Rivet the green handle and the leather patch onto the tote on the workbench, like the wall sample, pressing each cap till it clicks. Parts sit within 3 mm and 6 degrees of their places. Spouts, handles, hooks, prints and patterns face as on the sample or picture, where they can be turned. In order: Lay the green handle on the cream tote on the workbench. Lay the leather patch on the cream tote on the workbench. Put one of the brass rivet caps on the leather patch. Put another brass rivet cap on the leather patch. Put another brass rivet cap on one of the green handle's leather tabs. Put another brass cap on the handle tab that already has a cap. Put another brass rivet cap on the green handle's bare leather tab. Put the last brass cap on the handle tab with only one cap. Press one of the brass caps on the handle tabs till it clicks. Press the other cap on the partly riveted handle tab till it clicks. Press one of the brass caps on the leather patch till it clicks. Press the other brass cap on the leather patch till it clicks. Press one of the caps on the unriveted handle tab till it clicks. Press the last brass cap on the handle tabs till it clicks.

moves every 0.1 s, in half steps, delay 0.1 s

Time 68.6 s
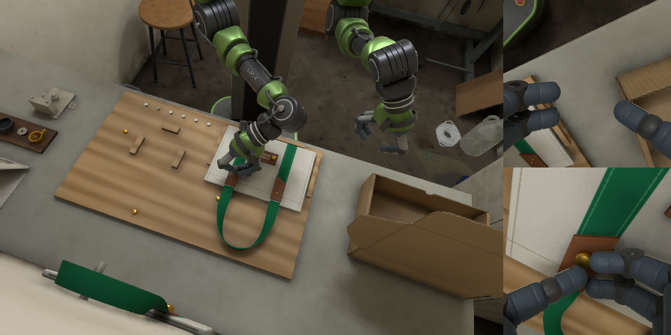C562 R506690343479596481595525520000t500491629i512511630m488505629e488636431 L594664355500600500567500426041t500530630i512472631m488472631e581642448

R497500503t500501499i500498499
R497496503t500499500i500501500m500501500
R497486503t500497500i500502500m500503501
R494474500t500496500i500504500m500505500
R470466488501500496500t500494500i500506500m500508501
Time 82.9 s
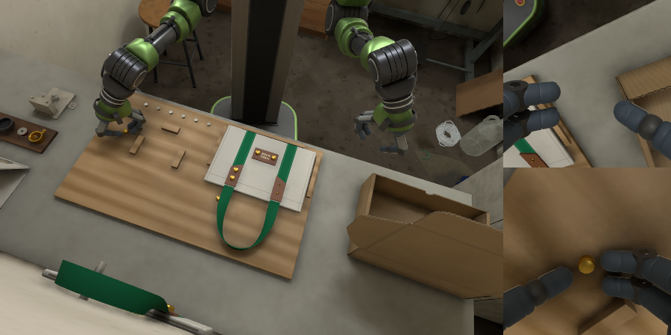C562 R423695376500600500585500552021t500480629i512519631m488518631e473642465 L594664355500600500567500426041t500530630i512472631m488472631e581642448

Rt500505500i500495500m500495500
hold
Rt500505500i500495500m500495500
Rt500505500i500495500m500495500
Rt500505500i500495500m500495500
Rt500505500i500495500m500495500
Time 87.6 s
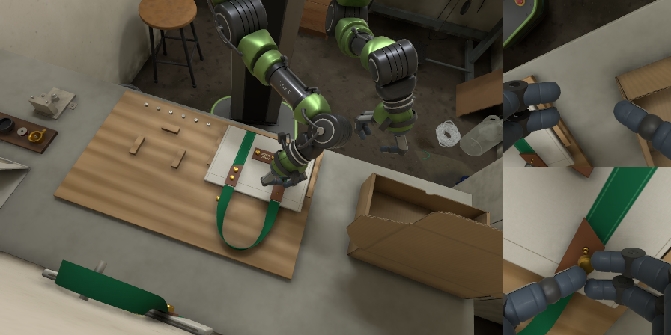C562 R536685334500600500596500529000t500491629i512512631m488504628e504621410 L594664355500600500567500426041t500530630i512472631m488472631e581642448

R497506503
R497514503498502499500
R497520503
R498520501
R498516501
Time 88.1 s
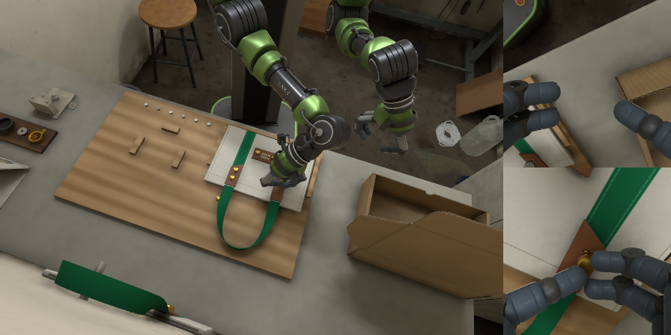C562 R536687334500600500596500529000t500491629i512511631m488504628e504621411 L594664355500600500567500426041t500530630i512472631m488472631e581642448

R499512502
R499510502
R499508502
hold
hold
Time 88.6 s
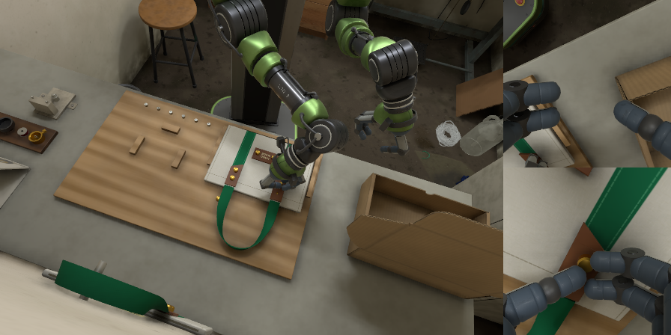C562 R536690334500600500596500529000t500490630i512511630m488504628e505621410 L594664355500600500567500426041t500530630i512472631m488472631e581642448

hold
Rt500502499i500496498 Lt500495500i500505500m500505500
Rt500501500i500500501
Rt500498500i500502500m500502500 Lt500495500i500505500m500505500
Rt500497500i500503500m500503500 Lt500495500i500505500m500505500
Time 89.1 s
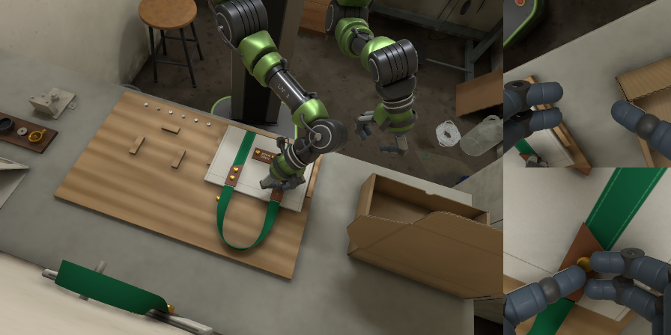C562 R536690334500600499596500529000t500490630i512511631m488504628e505620410 L594664355500600500567500426035t500526630i512474631m488474631e581642448

Rt500495500i500504499m500505500 Lt500495500i500505500m500505500
Rt500491500i500508500m500510501 Lt500499500i500501500m500501500
Rt500492500i500505500m500511501 Lt500496498i500503499m500503499
Rm500509502 Lt500498499i500501499m500501499
Rt500498500i500501500 Lt500494498i500504499m500504499
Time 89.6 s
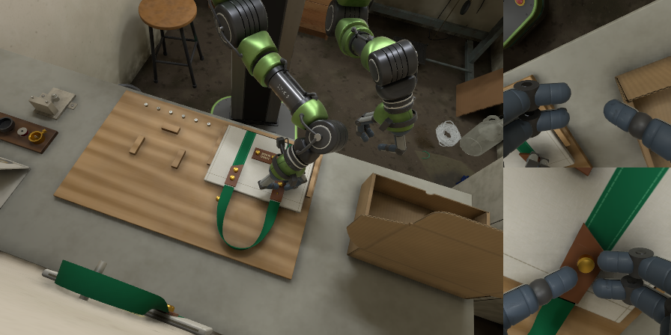C562 R536690334500600500596500529016t500482629i512518630m488513629e505621410 L594664355500600500567500426025t500521629i512479630m488479630e581642448

Lt500500501i500501501m500501501
R498490501 L490500499498502499500t500498500i500502500m500502500
R498476501 L476502496498504499500t500502502i500500501m500500501
R482466505501500498500 L447508488500510500500
R452460510502500494500 L416514481500516500500
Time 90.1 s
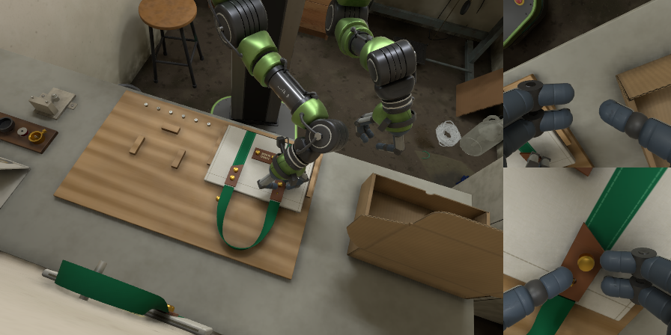C562 R536689334500600500596500529021t500480629i512518630m488518630e504621410 L593665355500600500566500425019t500518629i512482630m488482630e581642448

R420464514502500492500 L387518474500520500500t500501500
R394472517503500490500 L370520469500524500500
R381480520503500488500 L362522467500526500500
R376486522504498486500 L360524466500526500500
R374486522504500486500 L361524469500526500500
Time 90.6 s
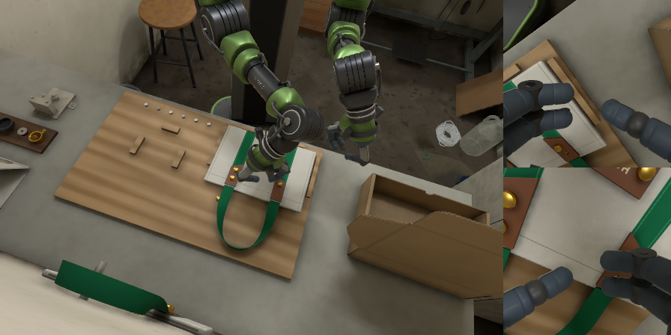C562 R521683336506600501596494529021t500480629i512518630m488518630e493629417 L571668349500600500555500416021t500520630i512482631m488482631e579641443

R374488522505500489500 L362522467499526502500
R374486520505500489500 L362522467499526502500
R376488520503500488500 L362524467499526502500
R376488522503500488500 L362524467499526502500
R376488522503500488500 L362524467499526502500
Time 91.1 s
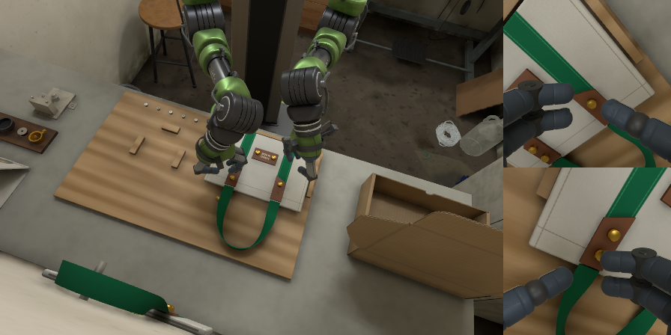C562 R495680341516599504594484528021t500480629i512518630m488518630e480635426 L542674342501600501538500408021t500520630i512482631m488482631e571639433

R376488522503500488500 L362522467498526501500
R376488520503500488500 L362522467498526501500
R376486520503500488500 L364522467499526502500
R376486520505500489500 L364524467499526502500
R378488521505500489500 L366524468499526502500
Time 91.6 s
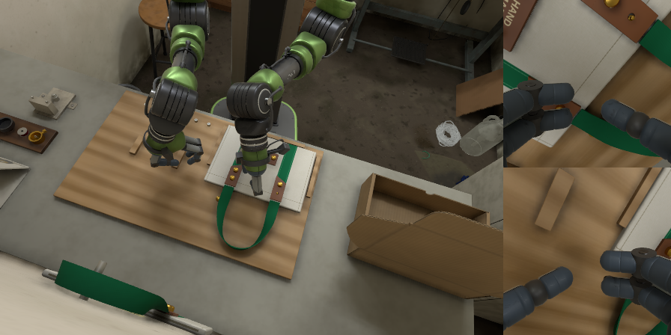C562 R468678345525597507593474528021t500480629i512518630m488518630e471638431 L512679334501600500520500402021t500520630i512482631m488482631e558633421

R385488519503500490500 L370526469499524502500
R402490517502500492500 L389526474499520502500
R428492514502500494500 L420524482499516502500
R456494511 L453518489
L481510495
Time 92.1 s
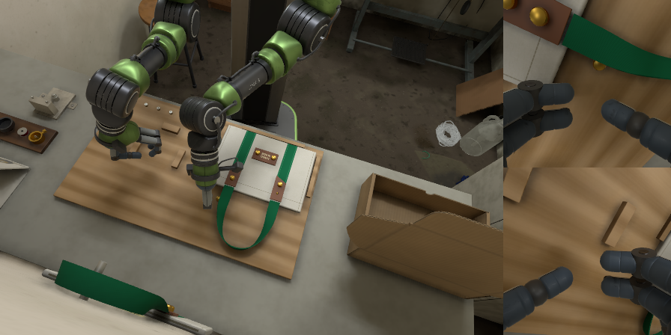C562 R446676348532594509590467527021t500480629i512518630m488518630e464637430 L487685328501600501504501400021t500520630i512482631m488482631e543622410

R495496503
hold
R502498501500500500500
R501498502
L503500503
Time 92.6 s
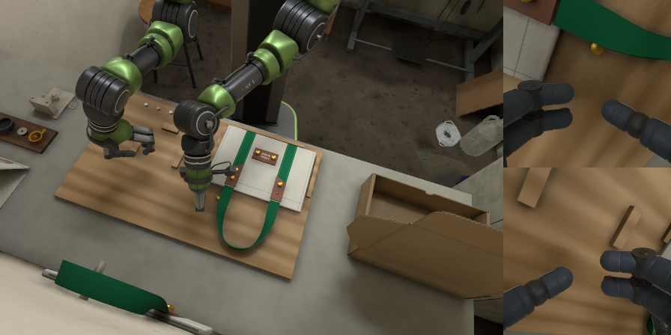C562 R443675349532594509590466527021t500480629i512518630m488518630e463637430 L484687327500600500502500400021t500520630i512482631m488482631e541620409

R501498502 L513512499
L522528496502500501500
L535540493504500501500
L543544493506500502500
L538534496
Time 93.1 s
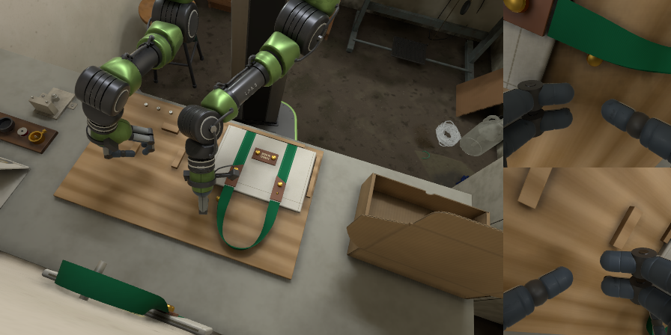C562 R443675349533594510590466527021t500480629i512518630m488518630e463637430 L486690326500600501502501400021t500520630i512482631m488482631e542621408

L531520500
L518506501
hold
hold
hold
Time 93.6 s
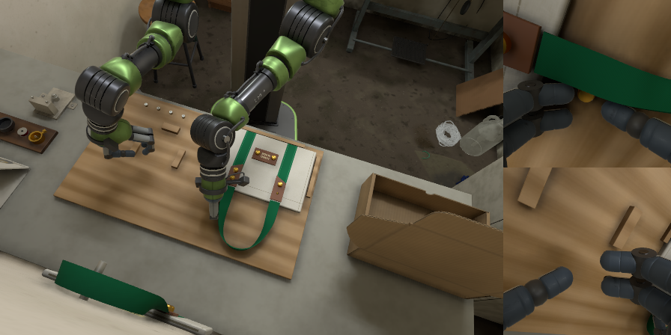C562 R443675349533594509590466527021t500480629i512518630m488518630e463637430 L492695325499600503502503400021t500520630i512482631m488482631e545622408

Lt500496500i500504500m500504500
Lt500496498i500503499m500503499
Lt500492496i500506498m500506498
Lt500490494i500509496m500508496
hold
Lt500495498i500507498m500505498
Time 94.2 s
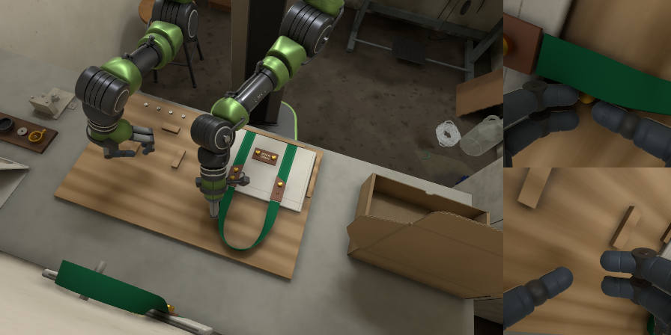C562 R443675349533594509590466527021t500480629i512518630m488518630e463637430 L492695325500600504502504400005t500511625i512487628m488489628e545622408

Lt500499501i500503500m500502500
Lt500503504i500499502m500498502
Lt500506505i500497503m500496503
Lm500497503
hold
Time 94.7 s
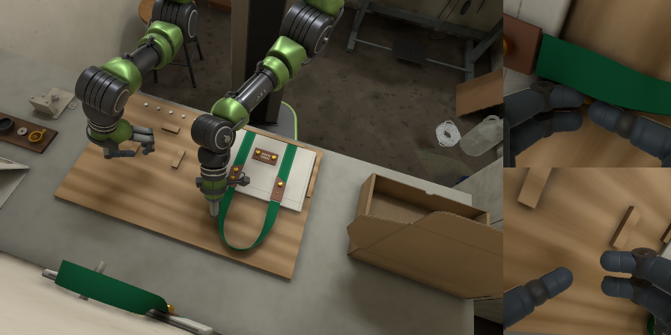C562 R443675349533594509590466527021t500480629i512518630m488518630e463637430 L492695325500600503502503400005t500511627i512490628m488489629e545622408

Lt500501501
Lt500502501i500497501m500498500
Lt500505501i500495501m500495500
Lt500506500i500493501m500494500
Lt500505500i500493501m500495500
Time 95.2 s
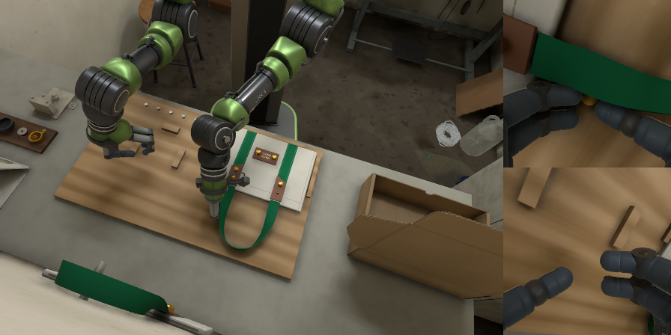C562 R443675349533594510590466527021t500480629i512518630m488518630e463637430 L492695325500600503502503400012t500516630i512487630m488486630e545622408

Li500493501
Li500493501
Li500494502m500499500
L503502505
L503504503i500496502
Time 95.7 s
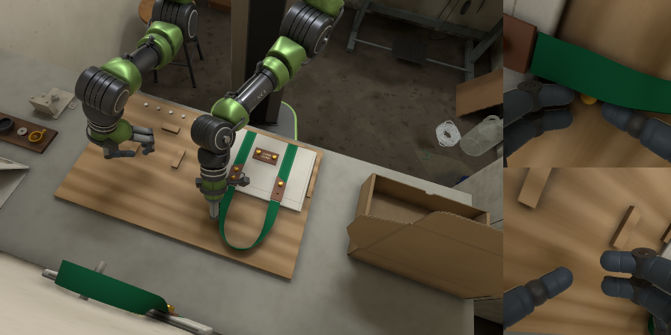C562 R443675349533594510590466527021t500480629i512518630m488518630e463637430 L492695325500600504502504400021t500520629i512481630m488482631e545622408

hold
L501506502
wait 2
L503504505i500499501
hold
L503504505498500499500i500499502
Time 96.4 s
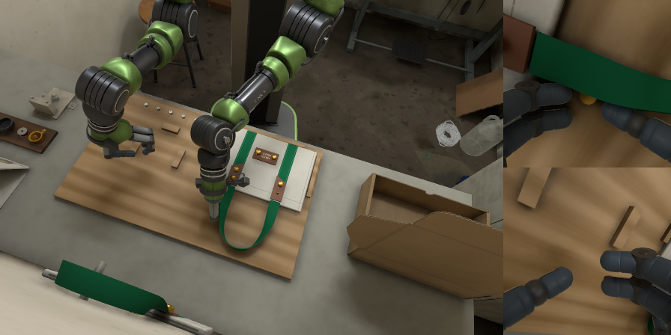C562 R443675349533594510590466527021t500480629i512518630m488518630e463637430 L492695325500600504502504400022t500520629i512480630m488481631e545622407

Li500500502
L503504503502500501500
L502504501510500501500
L502504501510500501500i500500501
hold
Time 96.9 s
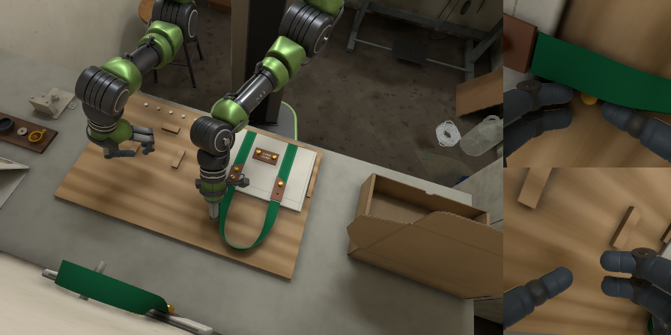C562 R443675349533594509590466527021t500480629i512518630m488518630e463637430 L492695325500600507501507400022t500520629i512480632m488481631e544621406

L501502502502500501500i500501500
hold
Li500502499
hold
Lt500496501i500507499m500505500
hold
Lt500496500m500505500
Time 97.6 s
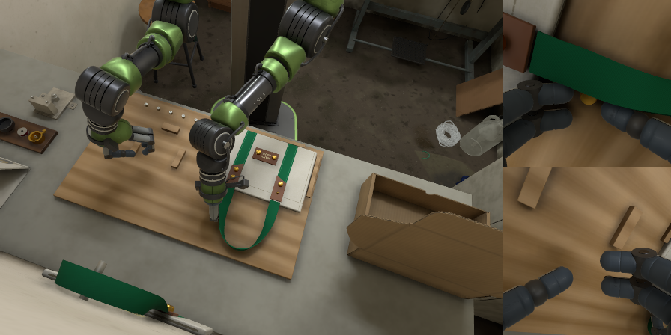C562 R443675349533594510590466527021t500480629i512518630m488518630e463637430 L492695325500600509501509400020t500519629i512482631m488482631e543619405

L503500503t500495500i500506499m500505500
Li500505500m500505500
Lt500496501i500505500m500505500
Li500502500m500505500
Lt500501500i500500499m500505500
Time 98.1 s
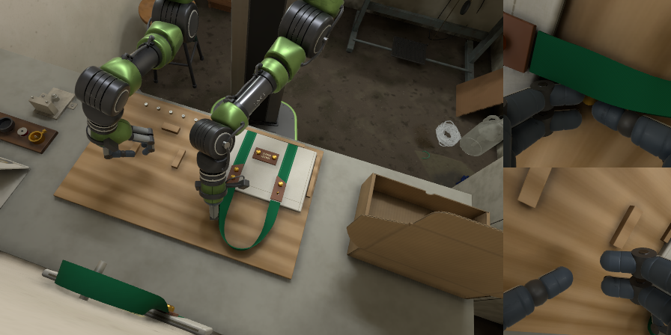C562 R443675349533594510590466527021t500480629i512518630m488518630e463637430 L492695325500600509501509400005t500512629i512490631m488490631e543620405

Li500500499m500505500
Lm500505500
Lm500505500
Lt500499500m500500499
Lt500497499i500503499m500501499
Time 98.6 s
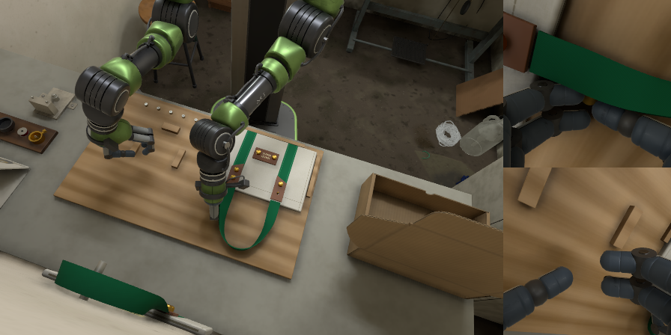C562 R443675349533594510590466527021t500480629i512518630m488518630e463637430 L492695325500600509501509400002t500513629i512489631m488497631e544620405

Lt500496499
Lm500501499
Lt500497499i500504499m500502499
Li500504498
Lt500499500i500503499m500501500
hold
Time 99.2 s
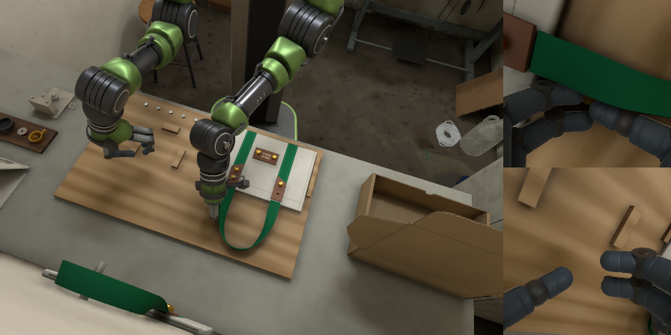C562 R443675349533594510590466527021t500480629i512518630m488518630e463637430 L492695325500600509501509400000t500510629i512489631m488498629e544620405

hold
Lt500498499
hold
hold
L503500503
